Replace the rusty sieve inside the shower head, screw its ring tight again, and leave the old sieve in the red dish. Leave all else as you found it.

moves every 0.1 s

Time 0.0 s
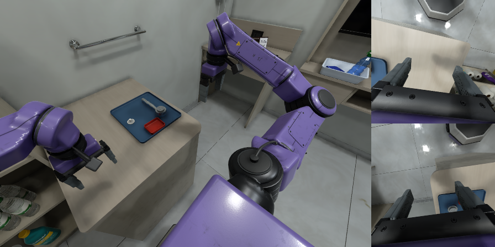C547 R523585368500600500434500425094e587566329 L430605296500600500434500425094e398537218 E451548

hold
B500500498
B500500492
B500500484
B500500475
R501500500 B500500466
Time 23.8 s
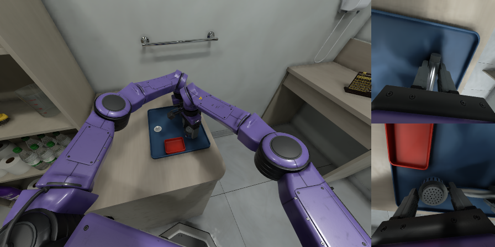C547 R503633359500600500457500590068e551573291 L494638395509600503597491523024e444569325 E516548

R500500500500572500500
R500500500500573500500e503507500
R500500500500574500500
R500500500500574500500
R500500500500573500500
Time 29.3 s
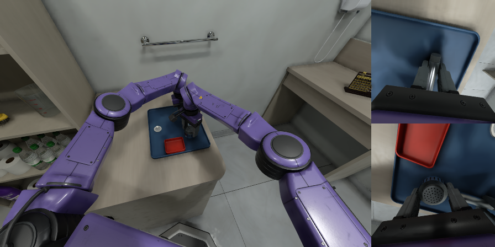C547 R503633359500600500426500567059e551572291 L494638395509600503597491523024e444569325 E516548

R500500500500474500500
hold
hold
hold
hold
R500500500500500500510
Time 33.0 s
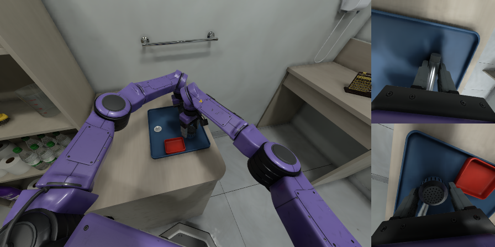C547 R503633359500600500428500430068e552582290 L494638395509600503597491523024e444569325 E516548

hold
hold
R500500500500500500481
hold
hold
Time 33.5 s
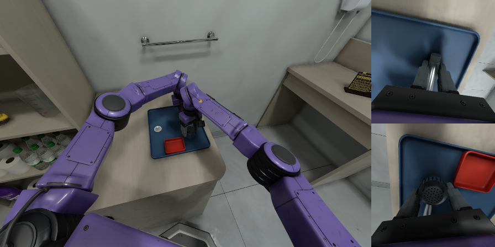C547 R503633359500600500418500442059e551582290 L494638395509600503597491523024e444569325 E516548

hold
R501500500500492500500
R501499500500479500500
R501499500500462500500
R500499500500446500500
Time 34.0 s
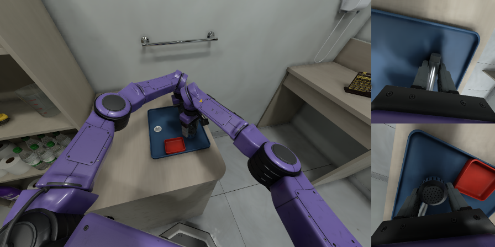C547 R503633359500600500436500423059e551582290 L494638395509600503597491523024e444569325 E516548

R500499500500435500500
R500499500501429500500
R500499500501427500500
R500499500501427500500
R500499500501427500500
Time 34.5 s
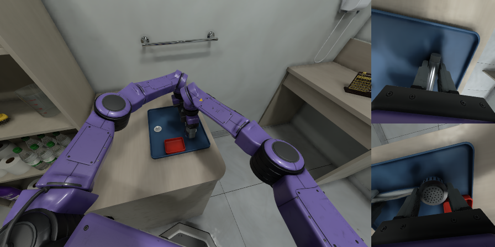C547 R503633359500600500530500405059e552579291 L494638395509600503597491523024e444569325 E516548

R500499500501427500500
R500499500501426500500
R500499500501426500500
R500499500500427500500e499498500
R499500500500427501500
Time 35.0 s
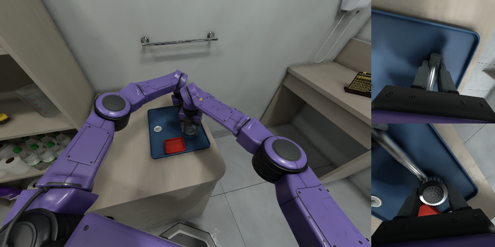C547 R503633359500600500598500478059e552576291 L494638395509600502597491523024e444569325 E516548

R499500500500427501500
R500500501500427501500
R500500501500427501500
R500500501500427500500
R499500500500426500500
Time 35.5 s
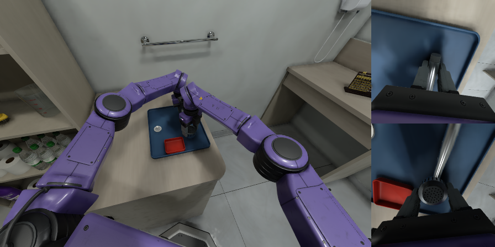C547 R503633359500600500568500573059e552575291 L494638396509600502597491523024e445569325 E516548

R499500500500426501500
R499500500500426501500
R499500500500427501500
R500500500500427500500
R500500500500427500500
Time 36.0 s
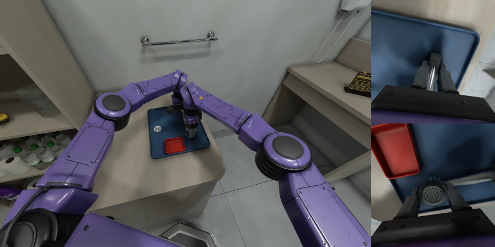C547 R503632359500600501481499598059e552573291 L494638395509600502597491523024e444569325 E516548

R500500500500432500500
R500500500500440500500
R500500500500456500500
R500500500499474500500
hold
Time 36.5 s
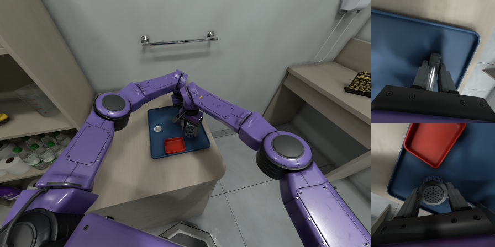C547 R503632359500600500417500556059e552571291 L494638395509600503597491523024e444569325 E516548

hold
R500500500500500500500
hold
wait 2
R500500500500500500510
R500500500500500500509
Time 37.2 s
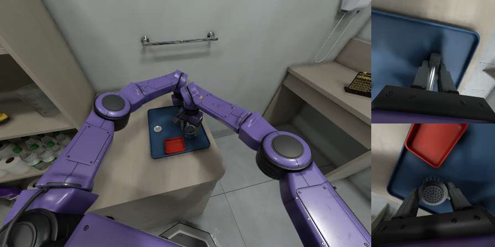C547 R503632359500600500416500555069e552571291 L494638395509600503597491523024e444569325 E516548

R500500499500502500500
R500500499500514500500
R500500500500528500500
R500500500500546500500
R500500500500559500500
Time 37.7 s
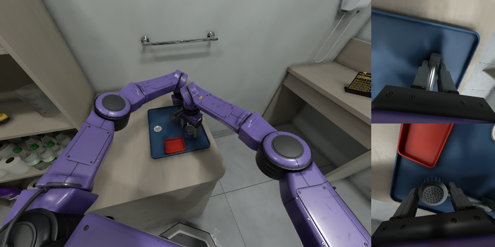C547 R503632359500600500428500569068e552572291 L494638395509600503597491523024e444569325 E516548

R500499500500567500500
R501499500500570500500
R501500500500571500500
R500500500500571500500
R500500500500571500500e500507501
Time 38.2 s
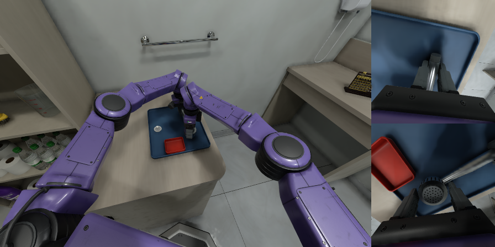C547 R503632359500600500524500597068e552573291 L494638395509600503597491523024e444569325 E516548

R500500500500571500500
R500500500500571500500
R500500500500571500500
R500500499500571500500
R500500499500571500500
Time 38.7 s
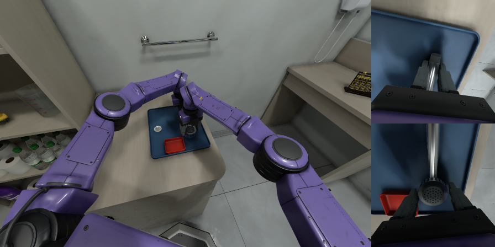C547 R503632359500600500595500532068e552575291 L494638395509600503597491523024e444569325 E516548

R500500500500571500500
R500500500500571500500
R500500500500571500500
R500500500500571500500
R500500500500571500500
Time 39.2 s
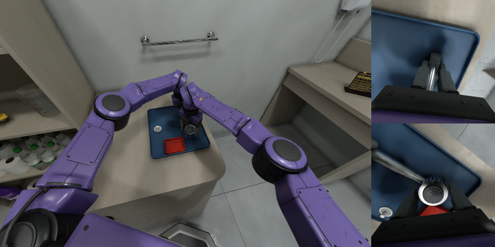C547 R503632359500600500583500445068e552577291 L494638395509600503597491523024e444569325 E516548

R500500500500571500500
R500500500500571500500
R501500500500571500500
R500500499499571500500e497509499
R500500499499569500500
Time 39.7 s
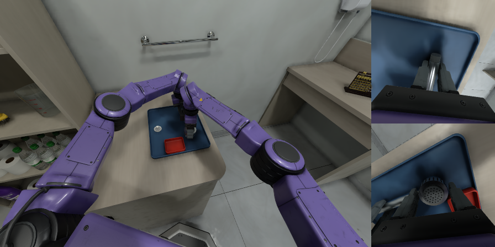C547 R503632359500600500487500401068e552579291 L494638395509600503597491523024e444569325 E516548

R500500500500562500500
R500500500500551500482
R501500500500533500500
hold
R500500500500506500500
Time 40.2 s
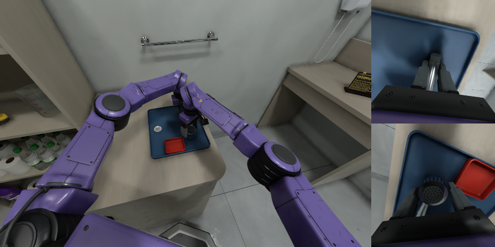C547 R503633359500600500429500429068e551582290 L494638395509600503597491523024e444569325 E516548

R500500500
hold
R500500500500498500500
R500500500500487500500
R500500500500472500500
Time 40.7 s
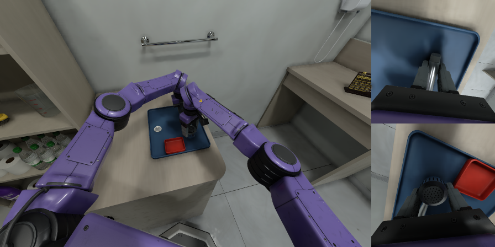C547 R503633359500600500433500426059e551582290 L494638395509600503597491523024e444569325 E516548

R500500500500455500500
R500499500500442500500
R500499500500435500500
R500499500500432500500
R500500500500431500500
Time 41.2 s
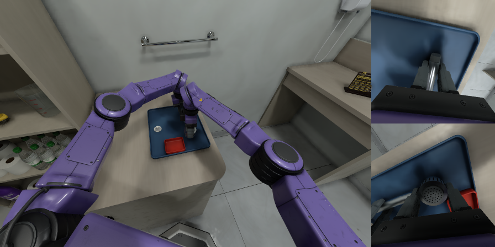C547 R503632359500600500510500401059e551579291 L494638395509600503597491523024e444569325 E516548

R500500500500431500500
R500500500500430500500
R500500500500431501500
R500500500500430501500
R500499500500431500500
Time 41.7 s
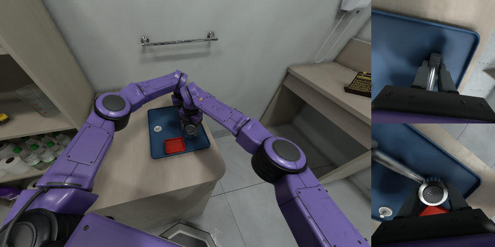C547 R503632359500600500584500445059e552577291 L494638395509600503597491523024e445569325 E516548

R500499500501430500500
R500499500501431500500
R500499500500430500500
R500498500500431500500
R500498500500430500500
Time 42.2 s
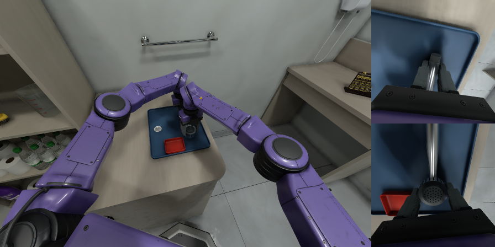C547 R503632359500600500587500548059e552575291 L494638395509600502597491523024e444569325 E516548

R500498500500431500500
R500497500500431500500 L500500500500500500500
R500497500500432500500
R500497500500439501500
R500497500500450501500
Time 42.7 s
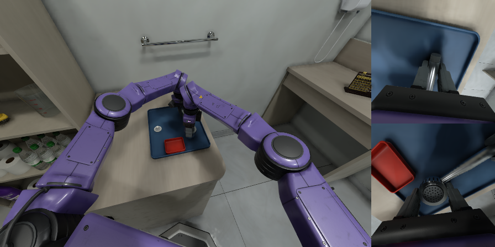C547 R503631359500600500512500599059e552572291 L494638395509600503597491523024e445569325 E516548

R500497500500468500500
R500497500500483500500
hold
hold
hold
hold
